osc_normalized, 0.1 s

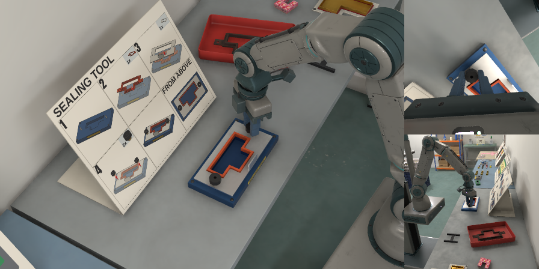R 485 -15 46, 0 0 -100, -86 51 0, 26. Base. Camera -48 834 1194, 41 -50 -76, -80 -60 -3

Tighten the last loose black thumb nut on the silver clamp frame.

[0.000, 0.001, 0.000, -0.014, 0.002, -0.235, 0.25, 0.000, 0.000, 0.000]
